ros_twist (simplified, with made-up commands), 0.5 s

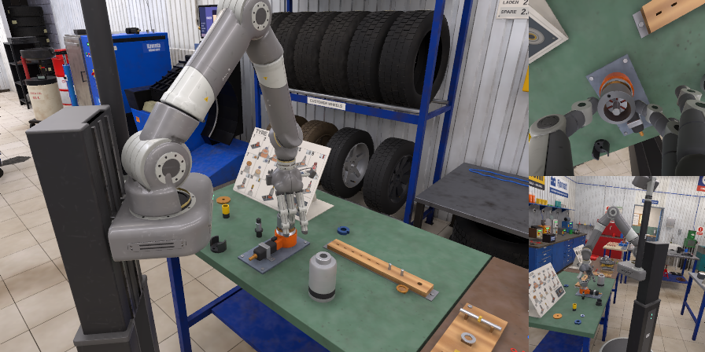R 389 312 119, 0 0 -100, 15 -99 0, 53, tips 0 -40 176, 30 100 175, 0 37 178, -30 99 175. Base. Camera 229 -784 752, 8 91 -40, 100 -9 -2

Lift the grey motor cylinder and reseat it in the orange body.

twist: {linear: {x: -0.001, y: 0.000, z: 0.048}, angular: {x: 0.00, y: 0.00, z: 0.00}}
gripper: {position: 0.039}
thumb: {thumb_x: 0.000, thumb_y: 0.000, thumb_z: 0.000}
index: {index_x: 0.000, index_y: 0.000, index_z: 0.000}
middle: {middle_x: 0.000, middle_y: 0.000, middle_z: 0.000}
ring: {ring_x: 0.000, ring_y: 0.000, ring_z: 0.000}
cmd_vel: {linear: {x: 0.000, y: 0.000}, angular: {z: 0.000}}
